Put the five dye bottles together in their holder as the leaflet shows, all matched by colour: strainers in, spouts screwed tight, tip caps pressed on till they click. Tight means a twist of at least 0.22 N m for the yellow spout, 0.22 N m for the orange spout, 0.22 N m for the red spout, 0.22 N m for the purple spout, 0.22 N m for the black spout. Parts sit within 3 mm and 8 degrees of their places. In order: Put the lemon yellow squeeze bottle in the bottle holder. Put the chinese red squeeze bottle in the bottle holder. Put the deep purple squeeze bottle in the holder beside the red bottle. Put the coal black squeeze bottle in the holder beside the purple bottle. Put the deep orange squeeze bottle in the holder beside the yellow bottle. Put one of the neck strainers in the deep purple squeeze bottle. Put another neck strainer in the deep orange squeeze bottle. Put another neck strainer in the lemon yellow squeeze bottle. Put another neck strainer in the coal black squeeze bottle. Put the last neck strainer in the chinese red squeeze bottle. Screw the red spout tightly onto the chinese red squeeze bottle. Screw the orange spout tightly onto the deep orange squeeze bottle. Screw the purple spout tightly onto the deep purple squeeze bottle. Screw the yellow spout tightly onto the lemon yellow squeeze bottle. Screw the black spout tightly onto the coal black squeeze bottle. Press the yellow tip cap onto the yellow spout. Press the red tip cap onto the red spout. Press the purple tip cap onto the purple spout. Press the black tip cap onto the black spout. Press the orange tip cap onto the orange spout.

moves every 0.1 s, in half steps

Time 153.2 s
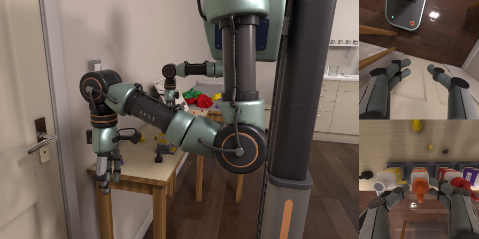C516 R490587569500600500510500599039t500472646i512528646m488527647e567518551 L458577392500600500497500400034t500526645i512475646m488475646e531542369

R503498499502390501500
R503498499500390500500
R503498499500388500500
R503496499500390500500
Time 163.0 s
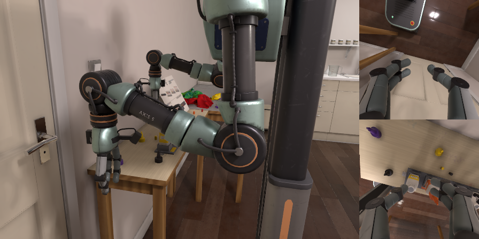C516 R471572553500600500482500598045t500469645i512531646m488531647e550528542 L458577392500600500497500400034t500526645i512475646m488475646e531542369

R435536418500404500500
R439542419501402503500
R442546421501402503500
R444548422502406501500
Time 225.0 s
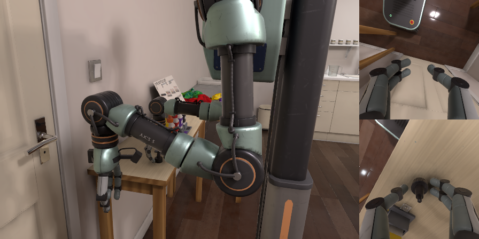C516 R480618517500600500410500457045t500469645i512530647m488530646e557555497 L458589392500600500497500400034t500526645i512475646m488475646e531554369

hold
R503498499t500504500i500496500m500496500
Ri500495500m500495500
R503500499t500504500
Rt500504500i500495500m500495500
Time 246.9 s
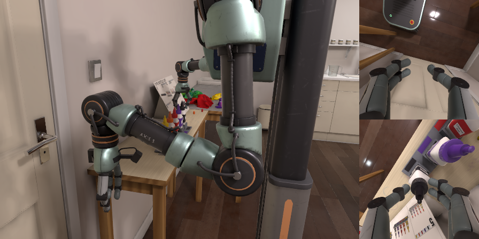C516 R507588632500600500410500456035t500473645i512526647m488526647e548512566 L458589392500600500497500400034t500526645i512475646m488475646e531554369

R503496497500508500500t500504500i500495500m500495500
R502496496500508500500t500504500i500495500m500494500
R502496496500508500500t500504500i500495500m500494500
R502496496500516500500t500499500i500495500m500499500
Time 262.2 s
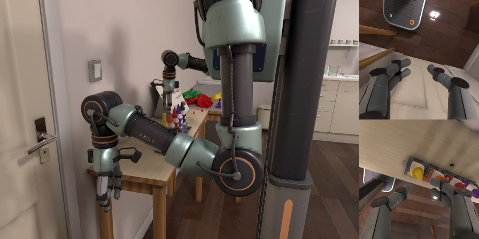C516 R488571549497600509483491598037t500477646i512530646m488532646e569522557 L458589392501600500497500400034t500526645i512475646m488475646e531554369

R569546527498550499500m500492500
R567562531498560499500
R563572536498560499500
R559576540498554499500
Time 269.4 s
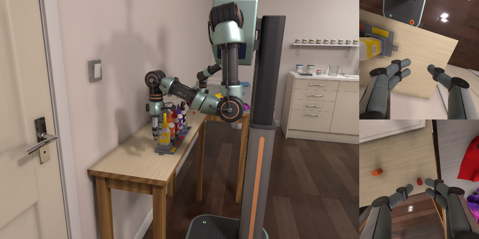C516 R547613737503600508541492591024t500479645i512520647m488520647e592514682 L478589512500600500497500400034t500526645i512475646m488475646e550554489

R501530498
R501516498
R502506496
hold
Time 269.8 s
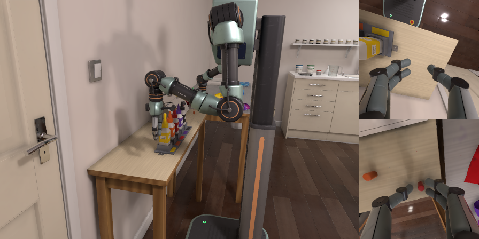C516 R547618737503600508541492591024t500479645i512520647m488520647e589519679 L478589512500600500497500400034t500526645i512475646m488475646e550554489

R501498498
hold
hold
R503498499t500503501i500495500m500495500
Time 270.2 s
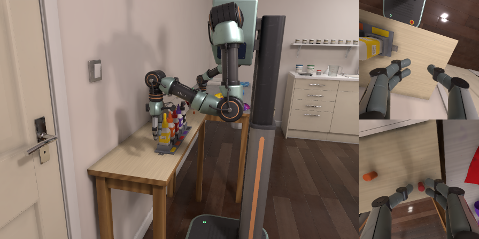C516 R547618737503600508541492591024t500479645i512520647m488520647e589519679 L478589512500600500497500400034t500526645i512475646m488475646e550554489

R503500499t500504501i500494500
Ri500494500m500494500
R503498499t500506500i500494500m500494500
Rt500506500i500494500m500494500
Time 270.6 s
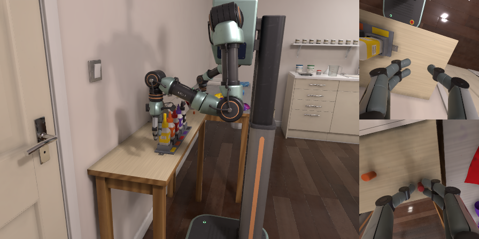C516 R547618737503600508541492591013t500484646i512514647m488515647e589519679 L478589512500600500497500400034t500526645i512475646m488475646e550554489

Rt500506500i500494500m500494500
R501496498t500506500i500494500m500494500
Rt500501499i500494499m500494499
Rt500504498i500497498m500497498
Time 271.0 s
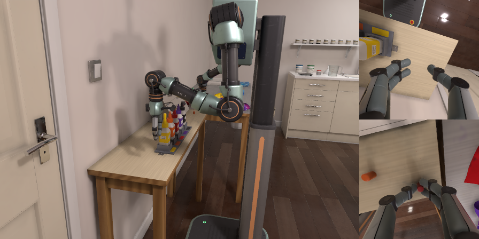C516 R547618737503600508541492591005t500487646i512508648m488510648e589519679 L478589512500600500497500400034t500526645i512475646m488475646e550554489

R501496498t500506497i500496498m500497498
R500484496i500498498
R497470492t500507498i500497499m500496499
R482462471500492500500
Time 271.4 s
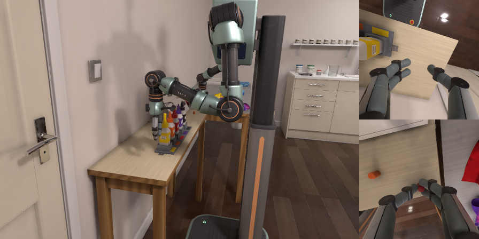C516 R546614736503600508540491591002t500490645i512507646m488511647e591517680 L478589512500600500497500400034t500526645i512475646m488475646e550554489

R465458444500484500500t500504498m500495498
R456458425498470499500t500503499
R453460417497456501500
R455464411497444501500t500504498
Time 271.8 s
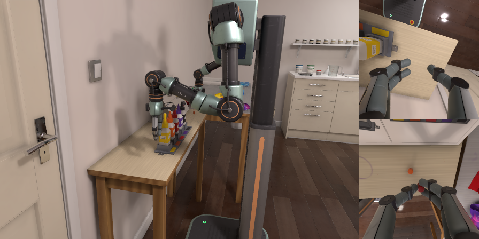C516 R537606720501600508515492598002t500489646i512507647m488510647e596507684 L478589512500600500497500400034t500526645i512475646m488475646e550554489

R459470408497438501500t500505498
R461474407499436502500
R465476404499436502500
R467478403499440502500
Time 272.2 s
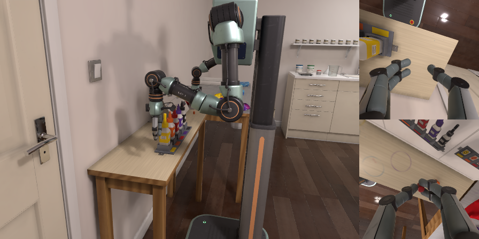C516 R528601700497600507469492595002t500489646i512507647m488510647e597500687 L478589512500600500497500400034t500526645i512475646m488475646e550554489

R469478410502448501500
R475480422502460501500
R481484437499472502500
R488488458499482502500
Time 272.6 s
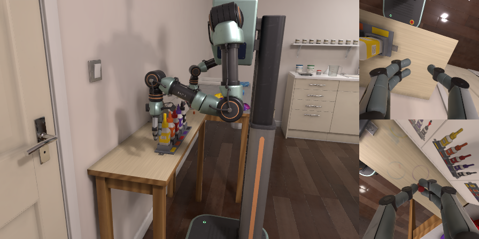C516 R523598686494600507445491583002t500489646i512507647m488510647e599505684 L478589512500600500497500400034t500526645i512475646m488475646e550554489

R492492473500492500500
hold
R500498496500500500500
hold
hold
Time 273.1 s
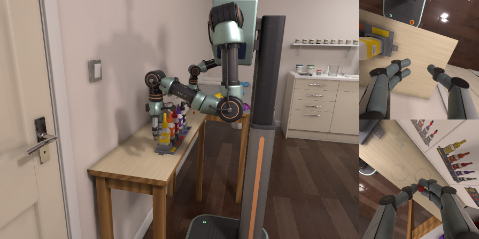C516 R522597683493600507442491581002t500489646i512507647m488510647e599508682 L478589512500600500497500400034t500526645i512475646m488475646e550554489

R501494498 L501494498
R501482498e499482502 L501484498e500484500
R501466498e500468500 L501468498e502468501
R503454497e498450504 L502456496e500458500
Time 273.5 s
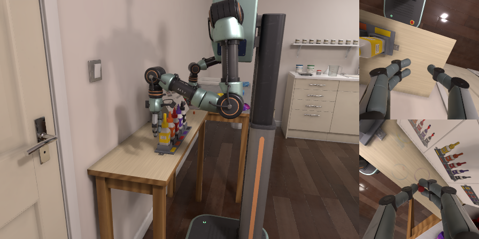C516 R522592683493600507442491581002t500489646i512507647m488510647e599504683 L478585512500600500497500400034t500526645i512475646m488475646e550551489

R503446497e495438511 L503448497e498458499
R502450496e496442509 L503450499e497460501
R501454498e498452504 L501456498e499460502
R503458499e500458500 L501460498e500460500
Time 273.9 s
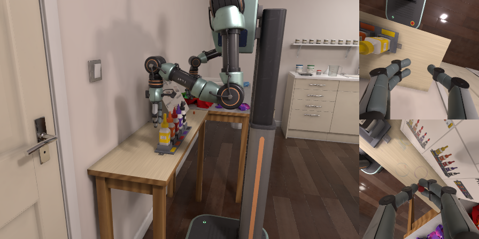C516 R522582683493600507442491581002t500489646i512507647m488510647e598492684 L478574512500600500497500400034t500526645i512475646m488475646e549542489

R503458499e500460500 L501458498e500458500
R501458498e501462498 L502458496e500458500
R501458498e501464498 L502460496e500458500
R502468496e505480489 L502470496e504460502
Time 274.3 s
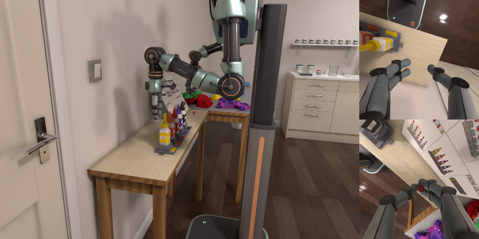C516 R522573683493600507442491581002t500489646i512507647m488510647e598484684 L478566512500600500497500400034t500526645i512475646m488475646e549533489

R502480496e506494485 L501482498e506468502
hold
hold
hold
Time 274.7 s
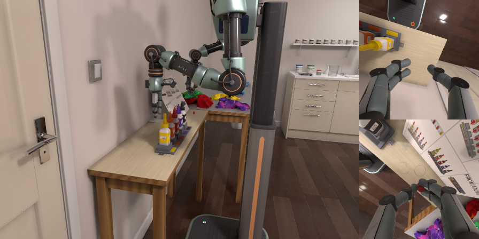C516 R522572683493600507442491581002t500489646i512507647m488510647e599483682 L478565512500600500497500400034t500526645i512475646m488475646e550529489

hold
hold
B499505500
B496517500
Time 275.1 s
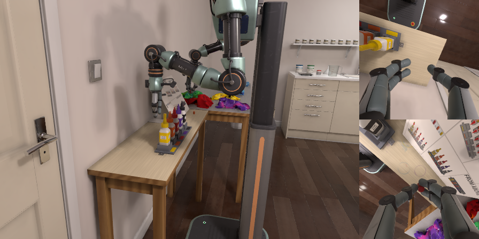C516 R522573682493600506442491581002t500489646i512507647m488510647e599483682 L478565511500600499497499400034t500526645i512475646m488475646e550529489

R502496494 B492533500
B489545500
B488553500
B487556500
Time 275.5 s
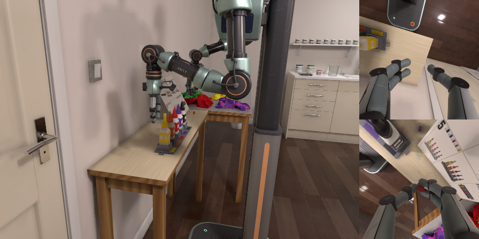C516 R522572660493600507442490581002t500489646i512507647m488510647e599483664 L477565490500600500497500400034t500526645i512475646m488475646e550529469

B488552500
B490543500
B494528500
B497513500
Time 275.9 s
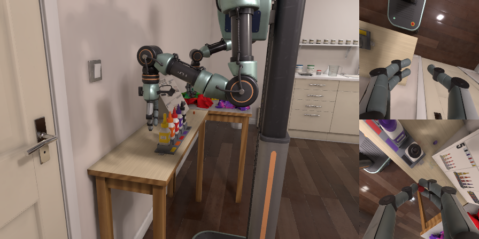C516 R521571642493599508442490581002t500489646i512507647m488510647e599483644 L477565471500600500497500400034t500526645i512475646m488475646e549529451

hold
hold
hold
hold
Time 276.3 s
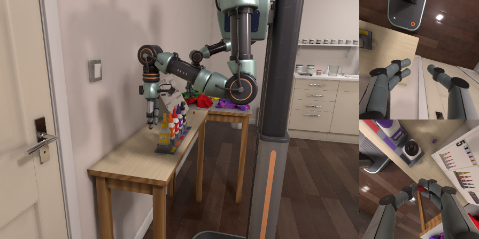C516 R521573645493600507442491581002t500489646i512507647m488510647e599483644 L477564475500600499497499400034t500526645i512475646m488475646e549529451

hold
hold
hold
hold
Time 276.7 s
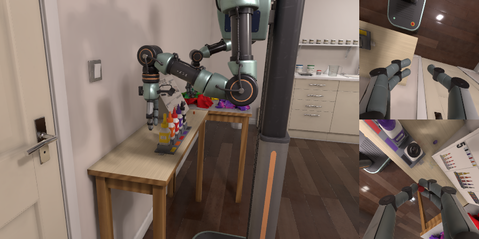C516 R521572644493600507442490581002t500489646i512507647m488510647e598483644 L477565473500600500497500400034t500526645i512475646m488475646e549529451

hold
R496496485i500499500m500494498
R490492463
R481486433
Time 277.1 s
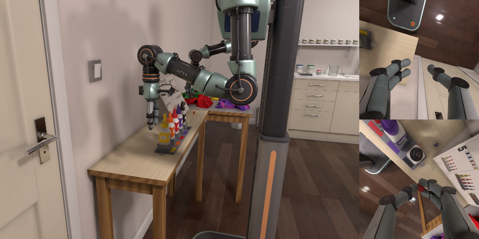C516 R520572640494600507442491581002t500489646i512508647m488510647e599487641 L477565474500600500497500400034t500526645i512475646m488475646e549529451

R472484412
R466484403
R463484404
R463490408m500495498
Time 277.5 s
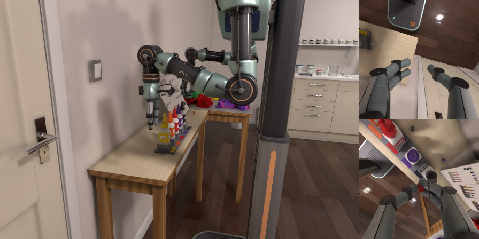C516 R512568619493600507442490581002t500489646i512508647m488510647e596512620 L477565473500600500497500400034t500526645i512475646m488475646e549529451

R462496412t500504498
R459500413
R457506412
R457512416500500500500t500504499
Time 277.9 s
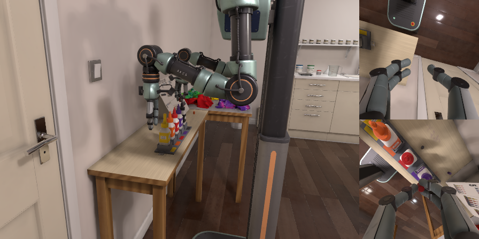C516 R503569601493600507442491581002t500489645i512508647m488510647e584528586 L477565473500600500497500400034t500526645i512475646m488475646e549529451

R461514429
R471512446
R484508467
R493504486
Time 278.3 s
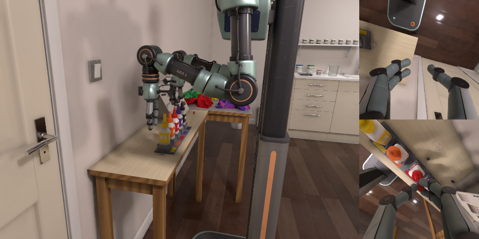C516 R497572590493600507442491581002t500489646i512508647m488510647e575529564 L477565473501600500497500400034t500526645i512475646m488475646e549529451

R498500495
R499500497
hold
hold
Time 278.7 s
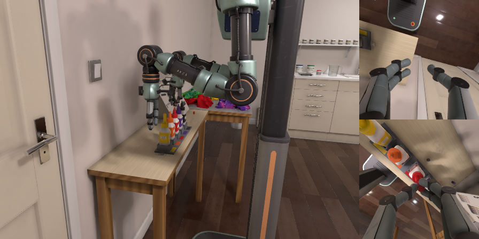C516 R496572590493600507442490581002t500489646i512508647m488510647e574529562 L477565473500600500497500400034t500526645i512475646m488475646e549529451

hold
Rt500505498i500498499
R505500498
R505504498
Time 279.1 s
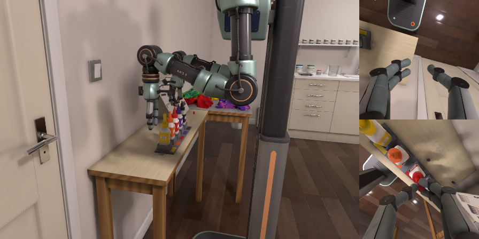C516 R496572590493600507442490581002t500489646i512508647m488510647e575529562 L477565473501600500497500400034t500526645i512475646m488475646e549529451

R503506497m500494498
R503508499
R503508499
R502508501
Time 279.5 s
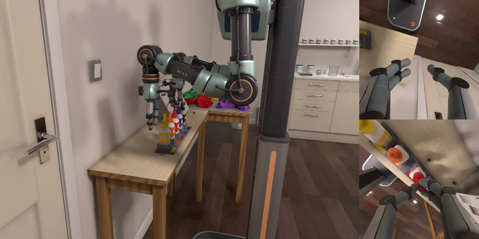C516 R496574589493600507442490581002t500489646i512508647m488510647e575529562 L477565473500600500497500400034t500526645i512475646m488475646e549529451

R502508501
R502508501
R503510499
R503506499
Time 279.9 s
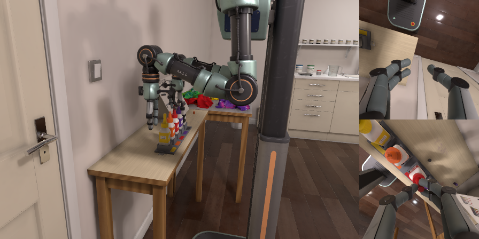C516 R496576590493600507442490581002t500490646i512507647m488509647e575529562 L477565473500600500497500400034t500526645i512475646m488475646e549529451

R503502499
Rt500506497
Ri500497499m500493497
Rt500507497
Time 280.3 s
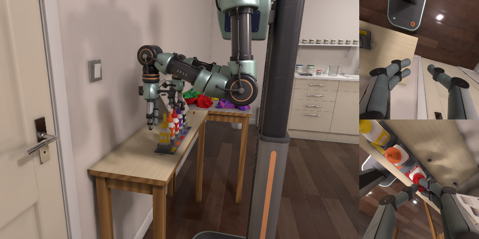C516 R496577590493600507442490581001t500490645i512507647m488509647e575529562 L477565473500600500497500400034t500526645i512475646m488475646e549529451

Rt500509496i500494498m500491496
R503504499t500511496m500490496
R503506499
R504510500
R504512502i500494498m500490496
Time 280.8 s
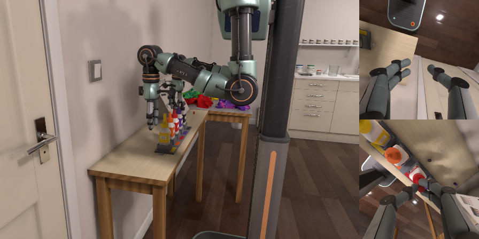C516 R496577589493599507442490581000t500491645i512507647m488509646e576529562 L477565473500600500497500400034t500526645i512475646m488475646e549529451

R502512501t500510495i500492496m500492497
R503512499
hold
hold
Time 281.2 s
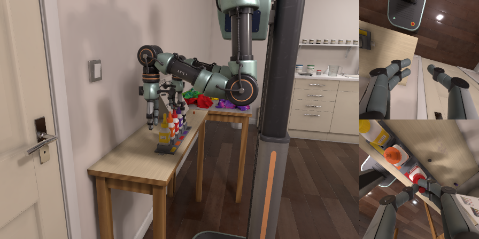C516 R496578589493599507442490581000t500492644i512505646m488510646e576529562 L477565473500600500497500400034t500526645i512475646m488475646e549529451

Ri500495498m500490496
hold
Rt500505498i500497499m500495498
R502506501t500501500i500499500m500499500
Rt500499500i500501500m500501500
Rt500497500i500503500m500503500
Rt500496500i500504500m500504500
Rt500492500i500511501m500507500
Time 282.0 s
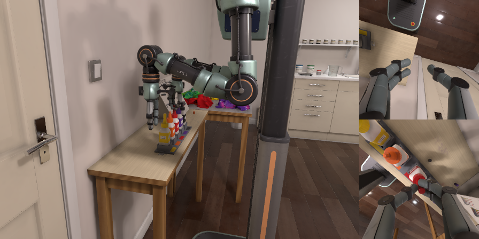C516 R496578589493600507442490581004t500489645i512507645m488513646e576529562 L477565473500600500497500400034t500526645i512475646m488475646e549529451

Rt500487500i500518501m500513500
R504498500t500490501i500520501m500513500
R504490500i500513501m500508500
R503476499i500503500m500501500
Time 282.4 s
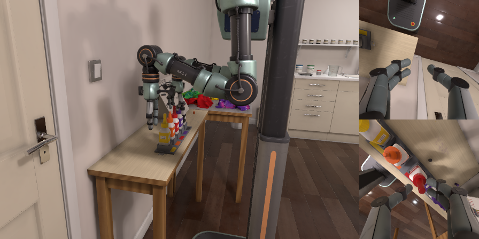C516 R496578590493600507442490581030t500477645i512525646m488525646e576529562 L477565473500600500497500400034t500526645i512475646m488475646e549529451

R500462504t500499500i500498500
R497448512i500497500
R489450526500498500500
R476464551500494500500m500499500
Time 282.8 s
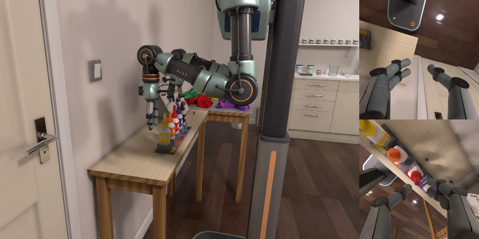C516 R495569592493600507442490581030t500477645i512523646m488523646e573529566 L477565473500600500497500400034t500526645i512475646m488475646e549529451

R469490572498486499500
R464516585498474499500
R463538586500462500500
R465550581501454498500
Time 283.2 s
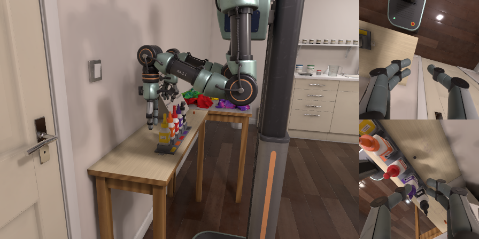C516 R487571609493600505428491568029t500477645i512523646m488523646e568529590 L477565473501600500497500400034t500526645i512475646m488475646e549529451

R471558577501450498500
R477564575500446500500
R484570574499444502500
R491572572501444503500
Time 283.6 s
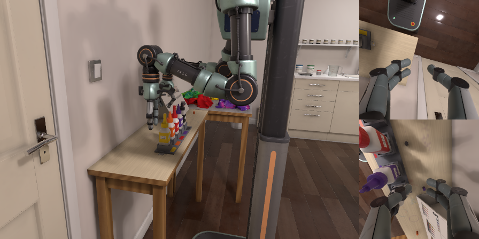C516 R481585626493600502407493535029t500477645i512523646m488523646e562525603 L477565473500600500497500400034t500526645i512475646m488475646e549529451

R500574572502448501500
R508574569502452501500
R513568562501460503500
R517556551501470503500
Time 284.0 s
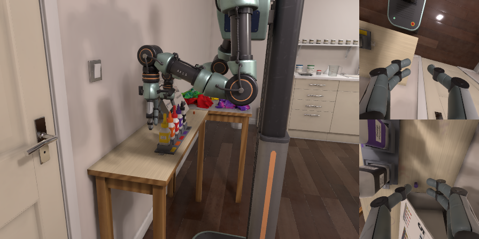C516 R482600639492600500400492504029t500476645i512523646m488523646e557522610 L477565473500600500497500400034t500526645i512475646m488475646e549529451

R518542538502480501500
R514524523502488501500
R508512512502494501500
R503502503
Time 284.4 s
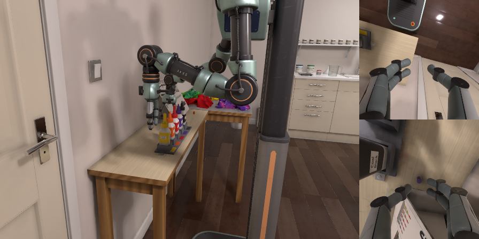C516 R485608647492600499401492491029t500476645i512523646m488523646e555520612 L477565473500600500497500400034t500526645i512475646m488475646e549529451

R503500499
R503498499500500500500
hold
hold
R501508498t500502500i500499500m500499500
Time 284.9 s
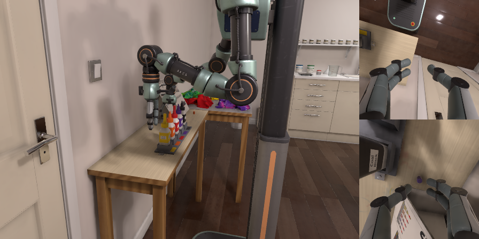C516 R485609647492600499401492490029t500477645i512523646m488523646e555520612 L477565473500600500497500400034t500526645i512475646m488475646e549529451

R499522497t500508498i500494499m500494499
R500532496t500503499i500498500m500498500
R502536496t500510497i500492498m500492498
R502530496t500498501i500500501m500501501
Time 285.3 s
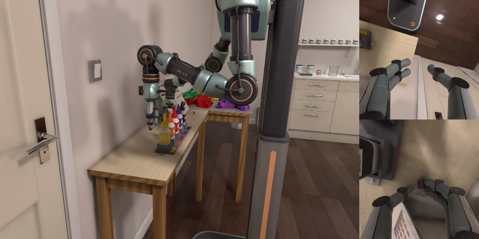C516 R485616647492600499401492490017t500484644i512518645m488518645e550520611 L477565473500600500497500400034t500526645i512475646m488475646e549529451

R501516498
R503506499
Rt500497501
Ri500501500
hold
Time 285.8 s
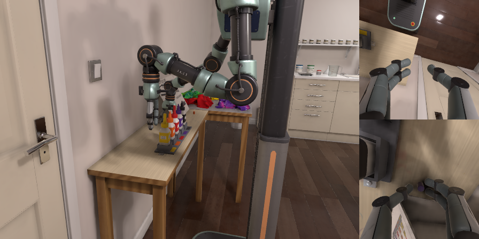C516 R485618647492600499401492490024t500479645i512520647m488520647e548519611 L477565473500600500497500400034t500526645i512475646m488475646e549529451

Rt500504500i500495500m500495500
R500500500t500505500
Rt500505500m500494500
Rt500505500i500494500m500494500
R503498499t500505500i500494500m500494500
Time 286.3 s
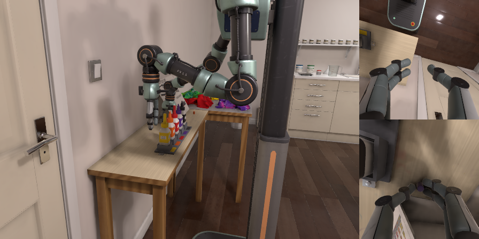C516 R484618647492600499401492490013t500484645i512514647m488514647e547519611 L477565473500600500497500400034t500526645i512475646m488475646e549529451

Rt500505500i500494500m500494500
Rt500505500i500494500m500494500
Rt500500499i500494500m500494500
Rt500502499i500497499m500497499
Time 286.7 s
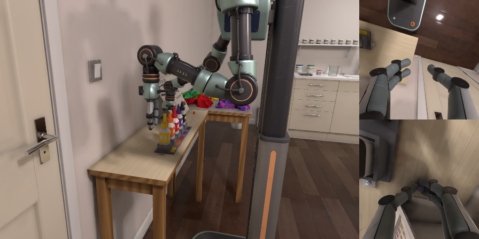C516 R485618647492600499401492490005t500488646i512509648m488509648e547519611 L477565473500600500497500400034t500526645i512475646m488475646e549529451

Rt500505498i500497498m500497498
R503496499
R501484498t500507498i500497499m500497499
R501466498500498500500i500497499m500496498
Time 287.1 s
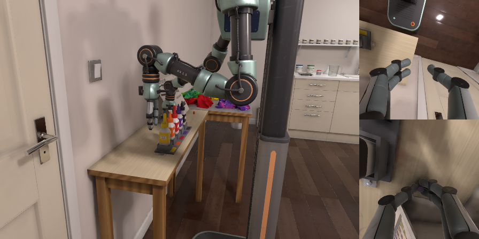C516 R485617647492600499401492490003t500489645i512508647m488509647e548519611 L477565473501600500497500400034t500526645i512475646m488475646e549529451

R499438491500494500500
R497418481500490500500
R496406468500484500500
R498406458498478499500
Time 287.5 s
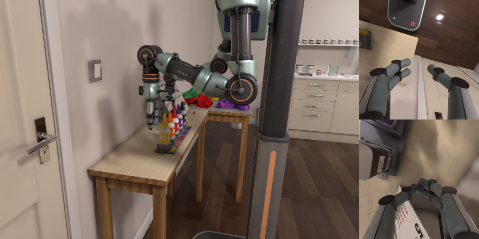C516 R484601643492600499402492483003t500489645i512508647m488509647e558521612 L477565473500600500497500400034t500526645i512475646m488475646e549529451

R505410448498472499500
R514416443498470499500
R525420437497468501500
R537430433497468501500
